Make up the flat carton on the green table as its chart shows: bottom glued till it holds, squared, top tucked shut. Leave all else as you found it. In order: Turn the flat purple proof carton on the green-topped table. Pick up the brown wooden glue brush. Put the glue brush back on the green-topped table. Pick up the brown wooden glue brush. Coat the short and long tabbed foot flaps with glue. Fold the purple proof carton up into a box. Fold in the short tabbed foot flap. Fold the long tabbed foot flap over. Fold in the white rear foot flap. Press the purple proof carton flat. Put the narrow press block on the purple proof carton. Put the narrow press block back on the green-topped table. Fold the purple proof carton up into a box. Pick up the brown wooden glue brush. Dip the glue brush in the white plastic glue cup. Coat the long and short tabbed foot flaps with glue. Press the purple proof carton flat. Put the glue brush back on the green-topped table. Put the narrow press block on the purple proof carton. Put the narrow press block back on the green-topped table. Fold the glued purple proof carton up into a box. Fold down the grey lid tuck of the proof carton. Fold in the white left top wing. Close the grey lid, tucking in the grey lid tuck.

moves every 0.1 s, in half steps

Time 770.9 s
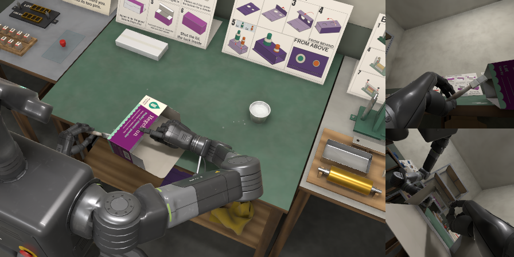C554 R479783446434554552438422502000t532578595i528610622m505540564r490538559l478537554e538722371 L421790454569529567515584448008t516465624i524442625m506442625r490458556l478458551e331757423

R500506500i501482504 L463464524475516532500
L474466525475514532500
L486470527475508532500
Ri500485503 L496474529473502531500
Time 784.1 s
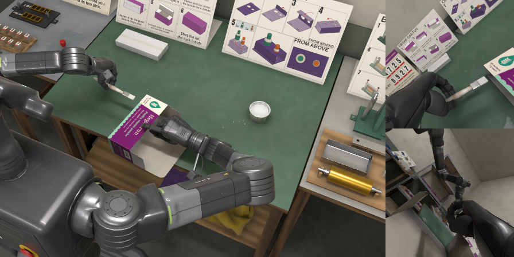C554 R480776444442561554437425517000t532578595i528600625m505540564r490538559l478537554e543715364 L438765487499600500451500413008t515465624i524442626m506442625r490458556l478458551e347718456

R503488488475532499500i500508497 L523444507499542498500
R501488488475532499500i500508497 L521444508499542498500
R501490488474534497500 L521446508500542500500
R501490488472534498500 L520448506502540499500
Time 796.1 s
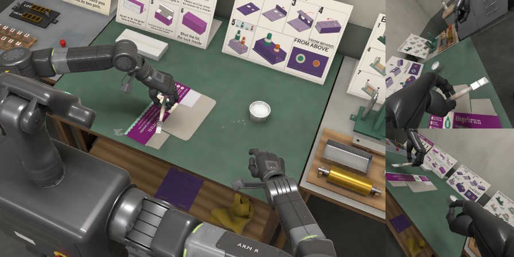C554 R556758394490597524508477597000t532578595i529610621m505540564r490538559l478537554e560679292 L489759458500600500400500510008t515465624i523442625m506442625r490458556l478458551e385716457

B517440499
B517440499
B517442499
B516445499
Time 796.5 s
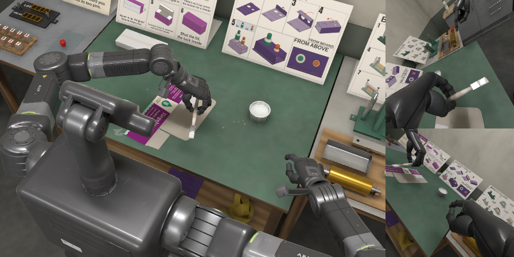C554 R582758390490597524508477597000t532578595i529610621m505540564r490538559l478537554e585679288 L514759453500600500400500510008t515465624i523442625m506442625r490458556l478458551e410716453

B513453499
B511460499
B509470500
B506481500
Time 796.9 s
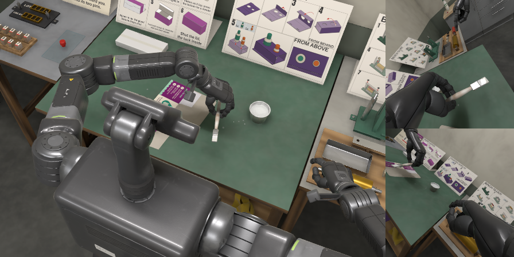C554 R598758387490597524508477597000t532578595i529610621m505540564r490538559l478537554e602679285 L530759451500600500401500510008t515465624i523442625m506442625r490458556l478458551e427716450

B502491500
hold
Lt501489497m499504498
hold
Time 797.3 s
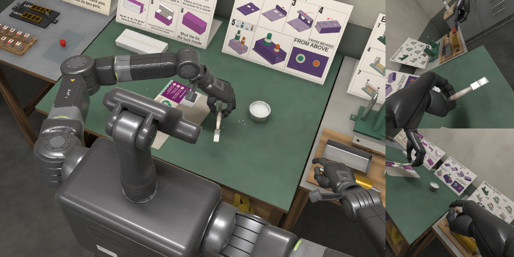C554 R598758387490597524508477597000t532578595i529610621m505540564r490538559l478537554e604679284 L530759450500600500401500510008t515465624i523442625m506442625r490458556l478458551e429716449

hold
hold
hold
hold
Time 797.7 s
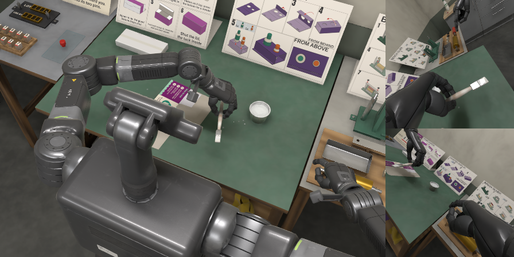C554 R599758386490597524509477597000t532578595i529610621m505540564r490538559l478537554e604679284 L531759450500600500401500510008t515465624i523442625m505442625r490458556l478458551e430716449

hold
hold
hold
L508506489500516500500
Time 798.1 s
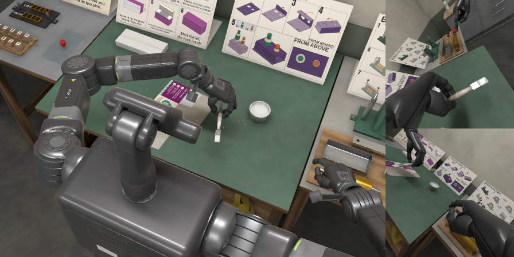C554 R598758387490597524508477597000t532578595i529610621m505540564r490538559l478537554e604679284 L531759450500600500401500510008t515465624i523442625m505442625r490458556l478458551e430716449

L517514481502532499500
L525520473502544499500
L525520474502544499500
L525520474501544497500
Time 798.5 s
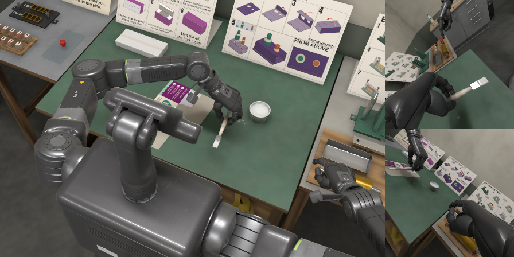C554 R599758386490597524509477597000t532578595i529610621m505540564r490538559l478537554e604679284 L536763446500600501407500537008t515465624i523442625m505442625r490458556l478458551e436718449

L525520474501544497500
L525520473501544497500
L523518473502544499500
L523520473504544498500
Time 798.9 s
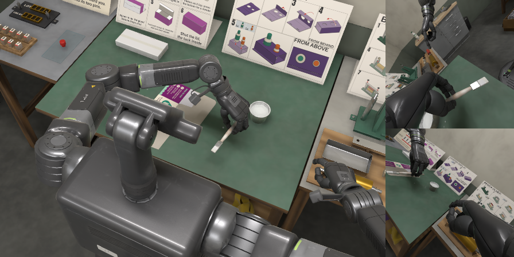C554 R598758387490597524508477597000t532578595i529610621m505540564r490538559l478537554e604679284 L541767441502600502421501562008t515465624i523442625m505442625r490458556l478458551e445722447

L525520473504544498500
L525520473502542499500
L525520474502544499500
L524526475501544497500
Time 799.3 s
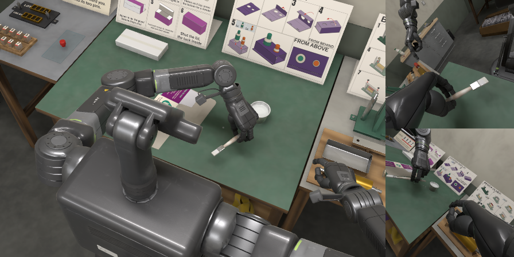C554 R599758387490597524508477597000t532578595i529610621m505540564r490538559l478537554e604679284 L546772436504600502442500582008t515465624i523442625m505442625r490458556l478458551e456723444

L522534476501542497500e559504476
L515546481502532499500
L510554489502520499500
L504562494
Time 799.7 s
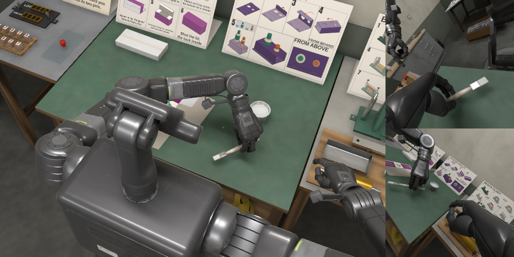C554 R599758386490597524508477597000t532578595i529610621m505540564r490538559l478537554e604679284 L549781433505600502459500591008t515465624i523442625m505442625r490458556l478458551e466726439

L499560498
L497546499
L497530499
L499516498
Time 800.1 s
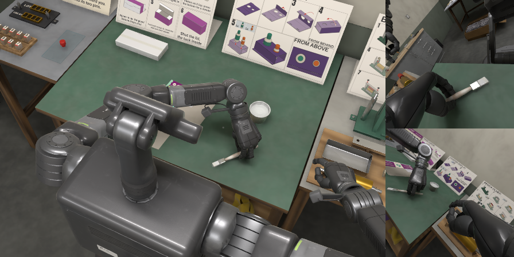C554 R599758387490597524508477597000t532578595i529610621m505540564r490538559l478537554e604679284 L549789432505600502459500591008t515465624i523442625m505442625r490458556l478458551e467730436

L499512498
L497508499
hold
hold
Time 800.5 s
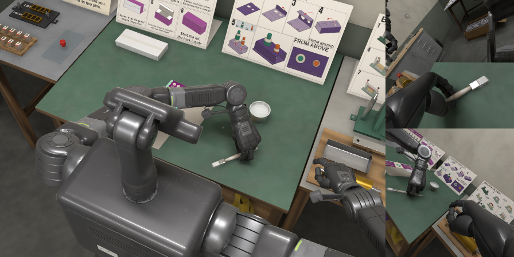C554 R599758386490597524508477597000t532578595i529610621m505540564r490538559l478537554e604679284 L549791432505600502459500591008t515465624i523442625m505441625r490458556l478458551e467731436

L498498501
hold
L498498501500502500500
hold
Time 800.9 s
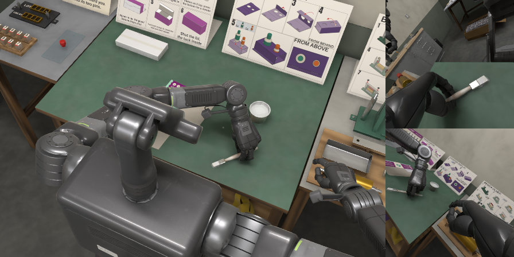C554 R599758386490597524508477597000t532578595i529610621m505540564r490538559l478537554e604679284 L549791432505600502460500591008t515465624i523442625m505441625r490458556l478458551e468731436

hold
Lt500490497m501504499
hold
hold
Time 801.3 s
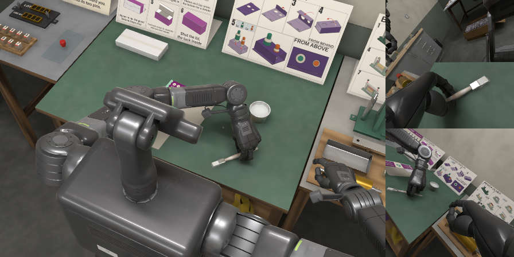C554 R599758386490597524508477597000t532578595i529610621m505540564r490538559l478537554e604679284 L549791432505600502460500592009t515465624i523442625m506441625r490458556l478458551e468731436

hold
hold
hold
hold
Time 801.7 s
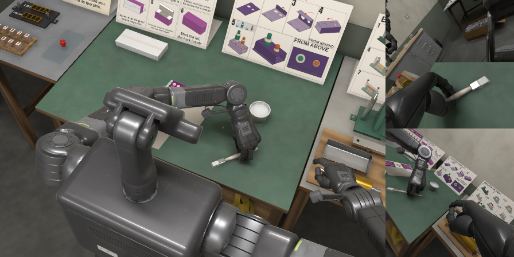C554 R599758387490597524508477597000t532578595i529610621m505540564r490538559l478537554e604679284 L549791432505600502460500592009t515465624i523442625m506441625r490458556l478458551e468731436

hold
Lm499505498
hold
hold
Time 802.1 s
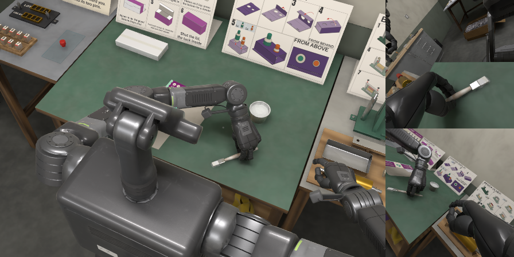C554 R599758387490597524508477597000t532578595i529610621m505540564r490538559l478537554e604679284 L549791432505600502460500592009t515465624i523442625m506441625r490458556l478458551e468731436

hold
hold
hold
hold
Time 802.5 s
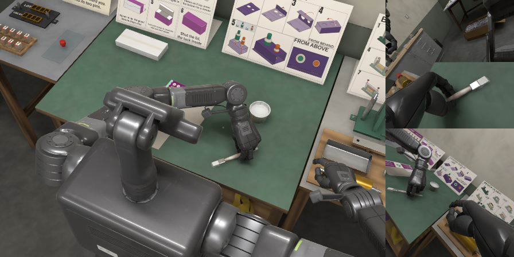C554 R599758387490597524508477597000t532578595i529610621m505540564r490538559l478537554e604679284 L549791432505600502460500592009t515465624i523442625m506441625r490458556l478458551e468731436

hold
hold
hold
hold
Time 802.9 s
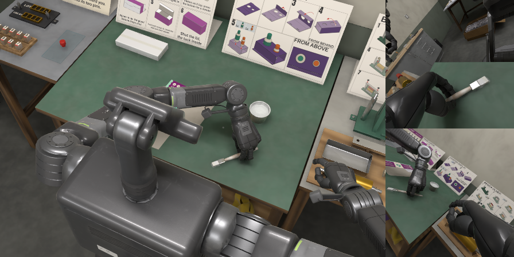C554 R599758387490597524508477597000t532578595i529610621m505540564r490538559l478537554e604679284 L549791432505600502460500592009t515465624i523442625m506441625r490458556l478458551e468731436

hold
hold
hold
hold
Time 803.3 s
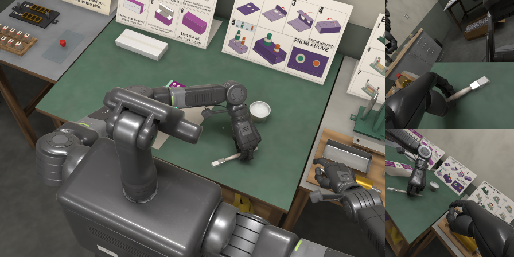C554 R599758387490597524508477597000t532578595i529610621m505540564r490538559l478537554e604679284 L549791432505600502460500592009t515465624i523442625m506441625r490458556l478458551e468731436

hold
hold
hold
Lt501493498i500504499m500504498
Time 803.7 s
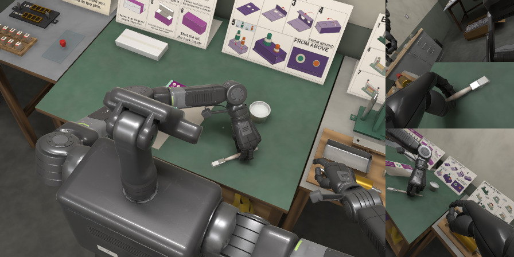C554 R599758387490597524508477597000t532578595i529610621m505540564r490538559l478537554e604679284 L549791432505600502460500592009t515465624i523442625m506441625r490458556l478458551e468731436

Lt500498500i500501500m500501500
Lt500501500i500499500m500499500
Lt500501500i500498500m500498500
Lt500502500i500498500m500498500
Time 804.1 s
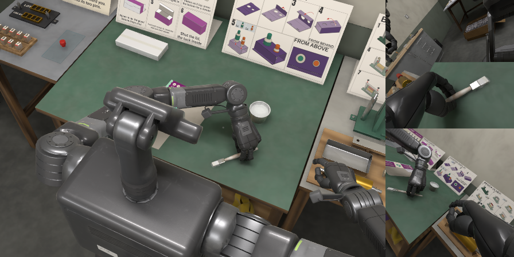C554 R599758387490597524508477597000t532578595i529610621m505540564r490538559l478537554e604679284 L549791432505600502460500592012t515467625i524440626m506439625r490458556l478458551e468731436

Lt500502500i500497500m500497500
Lt500503500i500496500m500497500
Lr500502503l500501501
Lr500502506l500502505
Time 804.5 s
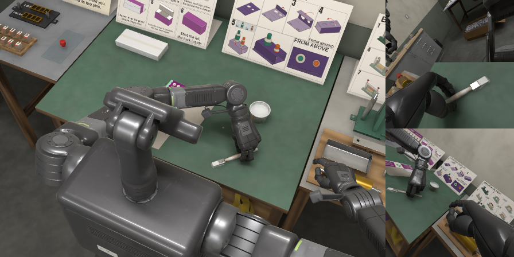C554 R599758387490597524508477597000t532578595i529610621m505540564r490538559l478537554e604679284 L549791432505600502460500592019t514470625i524436626m506436626r490459558l478459551e468731436

Ll500501504
Lt501502500i500498500m500498500l501501506
Lt501504500i500497500m500496500r500500502
Lr500500502l501501504
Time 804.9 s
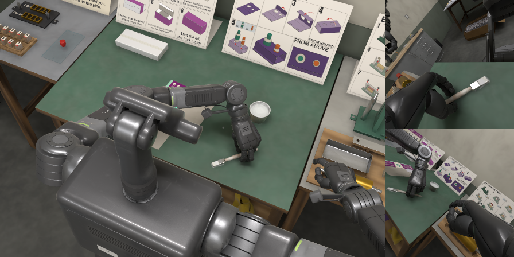C554 R599758387490597524508477597000t532578595i529610621m505540564r490538559l478537554e604679284 L549791432505600502460500592024t515472625i524434626m506434626r490460563l479461558e468731436

Lt500502500r500500502l500500502
Lr500500502
Lr500500502
Lt500501500i500499500
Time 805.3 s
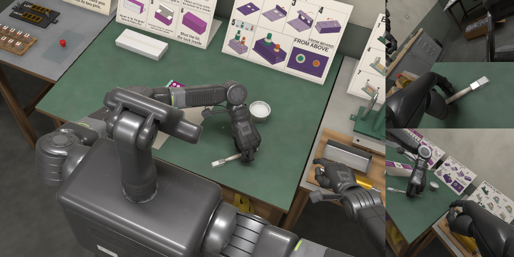C554 R599758387490597524508477597000t532578595i529610621m505540564r490538559l478537554e604679284 L549791432505600502460500592026t515474625i524433626m506432626r490460565l478461559e468731436

hold
hold
hold
L499480498
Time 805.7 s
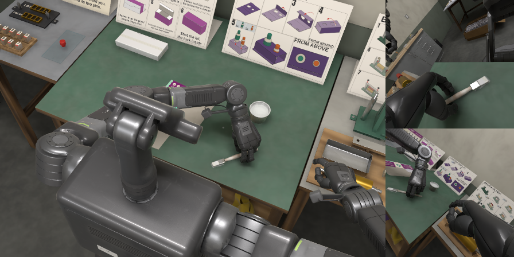C554 R599758387490597524508477597000t532578595i529610621m505540564r490538559l478537554e604679284 L549791432505600502460500592027t515474625i524432626m506432626r490460566l478461560e468731436

L499460498500498500500
L498444501500490500500e485474520
L497440499498480501500
L498444501498470501500
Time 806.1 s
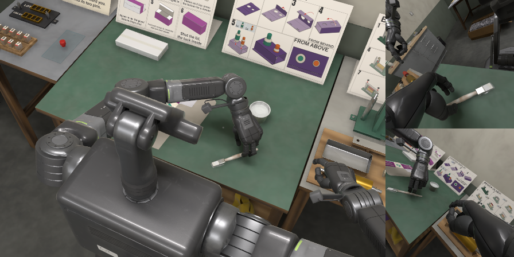C554 R599758387490597524508477597000t532578595i529610621m505540564r490538559l478537554e604679284 L550781432504600502452500588027t515474625i524432626m506432626r490460566l478461560e465727439

L497450499497464504500
L496454502497460504500
L496456502497458504500t500502500i500498500m500498500
L491458504496458502500t500508500i500492500m500492500
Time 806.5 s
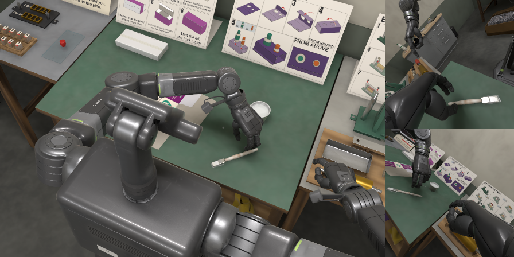C554 R598758387490597524508477597000t532578595i529610621m505540564r490538559l478537554e604679284 L549773433501600501431500573030t515475625i524431626m506431626r490460566l478461560e459724442

L484460508496458502500t500513500i500487500m500487500
L473464513498460501500t500514500i500486500m500486500e449478523
L464468517498460501500
L449474527498458501500
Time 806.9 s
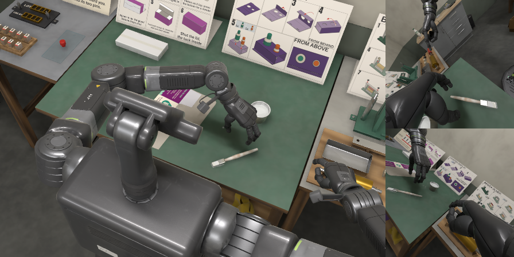C554 R599758386490597524509477597000t532578595i529610621m505540564r490538559l478537554e604679284 L544766435500600500414500551059t515490625i524416626m506416626r490460566l478461560e449721446

L436480533498458501500
L429484537500460500500
L423484539500460500500
L423484539500460500500
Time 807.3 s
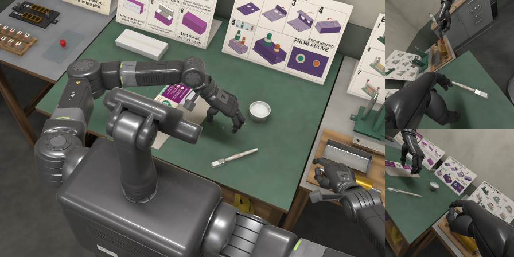C554 R598758387490597524508477597000t532578595i529610621m505540564r490538559l478537554e604679284 L531763442500600500403500526060t515491625i524415626m506416626r490460566l478461560e433719449

L422486540500458500500e414482497
L424486541500460500500e417480493
L422486542500460500500
L424486541498460501500
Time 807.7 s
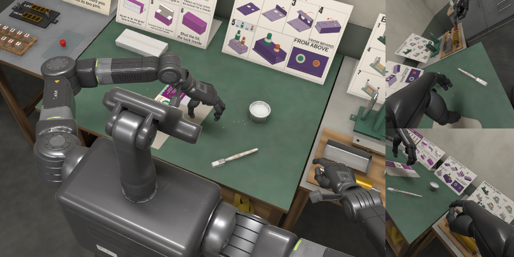C554 R598758386490597524508477597000t532578595i529610621m505540564r490538559l478537554e604679284 L516761450500600500400500499060t515491625i524415626m506416626r490460566l478461560e416715448

L423484539498458501500
L422484542500458500500
L420486541500460500500
L422486540500460500500
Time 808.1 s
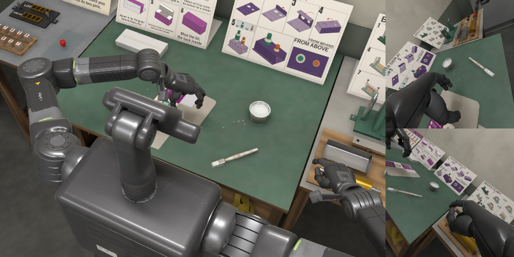C554 R598758386490597524508477597000t532578595i529610621m505540564r490538559l478537554e604679284 L502758458501600500404501472060t515491625i524415626m506416626r490460566l478461560e402713444

L427486537500462500500
L451490528501474502500
hold
hold
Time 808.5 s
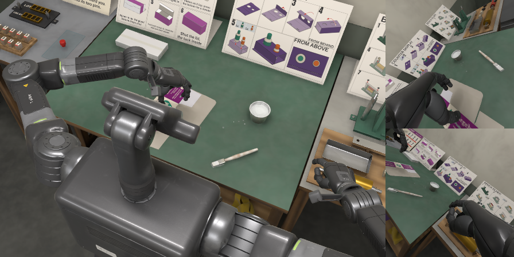C554 R598758386490597524508477597000t532578595i529610621m505540564r490538559l478537554e604679284 L494757462500600500409500458060t515491625i524415626m506416626r490460566l478461560e394712440

L500500500500500500500
hold
hold
L498498501i500499500
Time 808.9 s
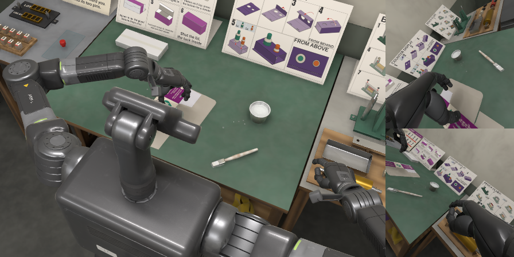C554 R598758386490597524508477597000t532578595i529610621m505540564r490538559l478537554e604679284 L494757462500600500409500458060t515491625i524415626m506416626r490460566l478461560e394712440

Lt500505500i499494500m500496500r500500503l501501501
Lt500513500i498487500m500489500r499499525l502503513
Lt500518499i498482499m499483500r497474550l499491538
Lt500516498i498488499m498483500r497447550l493460546
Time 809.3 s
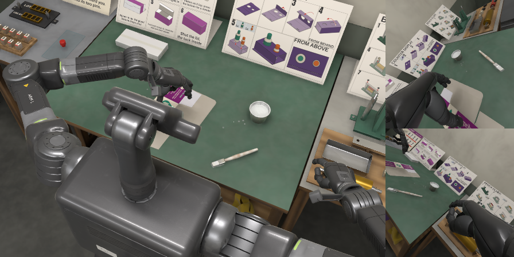C554 R598758386490597524508477597000t532578595i529610621m505540564r490538559l478537554e604679284 L494757462500600500409500458091t515506624i522398625m505402626r488449607l479460589e394712440

Li499493498r498437527l492433526
Lr500464506l492448505
Lr501484498l499474493
Lr500493499l501492496
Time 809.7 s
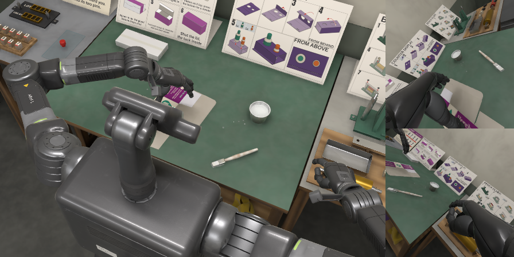C554 R598758386490597524508477597000t532578595i529610621m505540564r490538559l478537554e604679284 L494757462500600500409500458096t515512623i521395624m504394626r488398622l472400605e394712440

Ll501495497
hold
B502504500
B506515500
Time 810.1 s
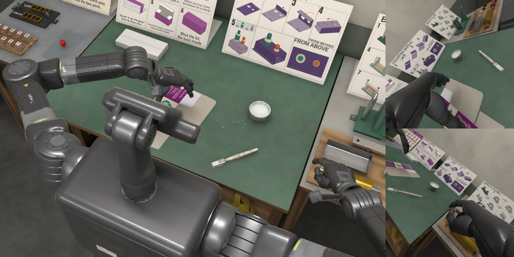C554 R598758387490597524509477597000t532578595i529610621m505540564r490538559l478537554e604679284 L494756462500600500409500458096t515512623i521394624m504394626r487394622l472398603e394712441

B512529501
B518542501
B522551501
B524557501
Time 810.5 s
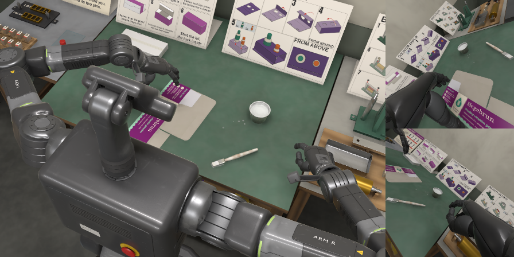C554 R585758402490597524508477597000t532578595i529610621m505540564r490538559l478537554e593679297 L480757478500600500409500458096t515512623i521394624m504394626r487394622l472398603e382712452

B524558501
B524555501
B521549501
B517540501
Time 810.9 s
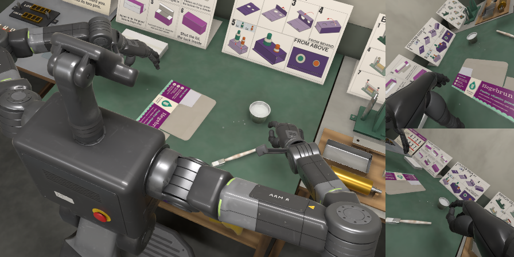C554 R569758421490597523508477597000t532578595i529610621m505540564r490538559l478537554e577679316 L464757496500600500409500458096t515512623i521394624m504394626r487394622l472397603e366712471

B511528501
B505513500
hold
hold
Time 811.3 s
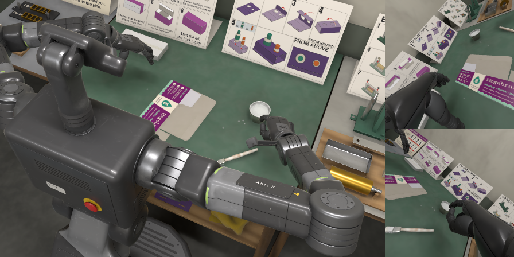C554 R565758424490597524508477597000t532578595i529610621m505540564r490538559l478537554e572679322 L460757499500600500409500458096t515512623i521394624m504394626r487394622l472397603e361712477

hold
hold
hold
hold
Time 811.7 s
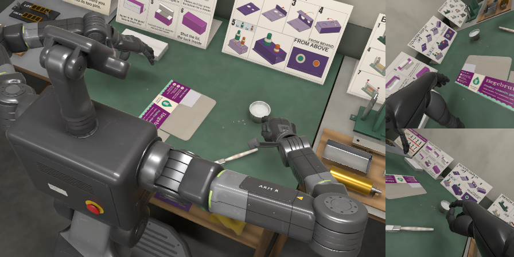C554 R565758424490597524508477597000t532578595i529610621m505540564r490538559l478537554e572679322 L460757499500600500409500458096t515512623i521394624m504394626r487394622l472397603e361712477

hold
hold
L497502541504490503500
L493506583508480507500
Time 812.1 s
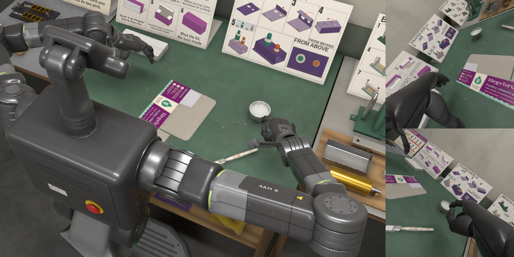C554 R565758424490597524508477597000t532578595i529610621m505540564r490538559l478537554e572679322 L460757503499600501411500454096t515512623i521394624m504394626r487394622l472397603e361712477

L490508613511472508500
L491508613511472510500
L491508613511470510500
L491508611511472510500
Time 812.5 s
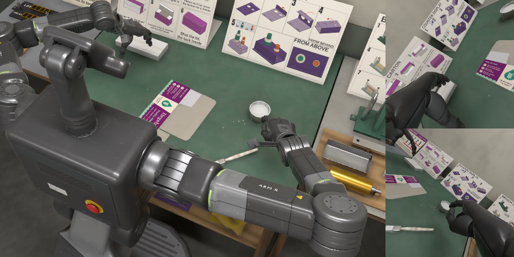C554 R565758424490597524508477597000t532578595i529610621m505540564r490538559l478537554e572679322 L458759525492599507421498438096t515512623i521394624m504394626r487394622l472397603e368712480

L491510611512472507500e547494520
L491508611513472509500e551496518
L491508611513472509500e560496520
L491512613511472510500
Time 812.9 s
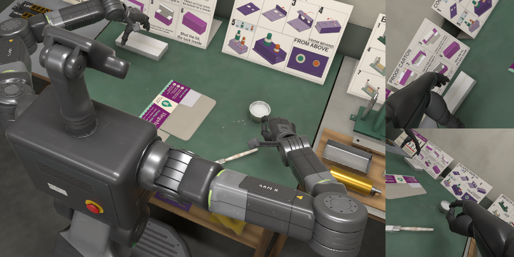C554 R565758424490597524508477597000t532578595i529610621m505540564r490538559l478537554e572679322 L456761546484598512434498425096t515512623i521394624m504394626r487394622l472397603e378712484

L496526608511476508500
L503546596510480506500
L510570577
L516582557504494500500
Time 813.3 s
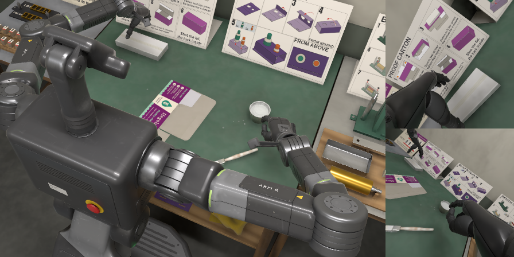C554 R565758424490597524508477597000t532578595i529610621m505540564r490538559l478537554e572679322 L457771564479597514443499418096t515512623i521394624m504394626r487394622l472397603e393714486

L511560532
L506528513
hold
hold
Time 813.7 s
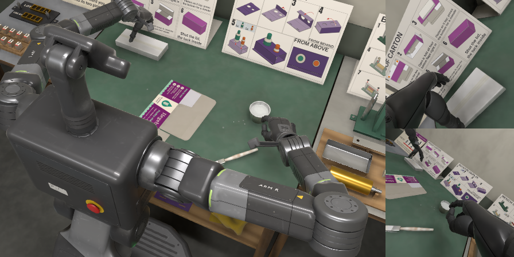C554 R565758424490597524508477597000t532578595i529610621m505540564r490538559l478537554e572679322 L459776567479597514443500418096t515512623i521394624m504394626r487394622l472397603e400718485

hold
L497500499
hold
hold
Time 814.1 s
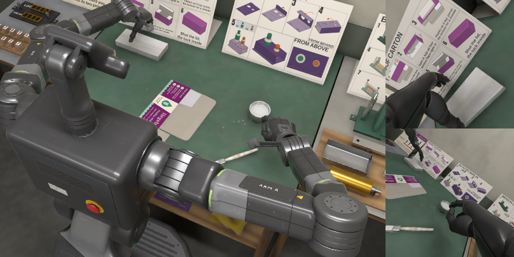C554 R565758424490597524508477597000t532578595i529610621m505540564r490538559l478537554e572679322 L459776567479597515443500418096t515512623i521394624m504394626r487394622l472397603e399718485

hold
hold
hold
hold
